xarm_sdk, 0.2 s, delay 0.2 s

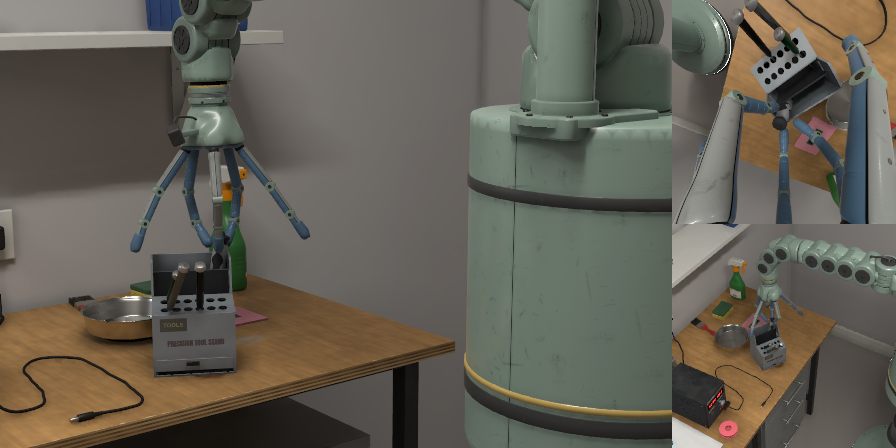R 650 64 168, -4 -1 -100, 88 -48 -3, 32, tips 0 -23 192, 115 -37 183, 12 17 191, -13 18 192, -121 -39 180. Camera -700 899 494, 77 -60 -19, -62 -79 0
arm.set_servo_cartesian([649.6, 63.7, 168.3, -178.4, 1.7, 61.5])
arm.set_gripper_position(148)
arm.move_thumb(0.0, -22.6, 192.1)
arm.move_index(114.9, -37.3, 183.1)
arm.move_middle(12.2, 16.8, 190.6)
arm.move_ring(-13.4, 18.4, 191.6)
arm.move_little(-121.2, -39.4, 180.0)

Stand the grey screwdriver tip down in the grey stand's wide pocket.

arm.set_servo_cartesian([649.5, 63.6, 175.2, -178.4, 1.7, 61.5])
arm.set_gripper_position(177)
arm.move_thumb(0.0, -25.4, 192.0)
arm.move_index(137.4, -45.0, 166.5)
arm.move_middle(14.8, 20.1, 190.8)
arm.move_ring(-14.9, 21.0, 191.6)
arm.move_little(-136.8, -44.9, 166.3)
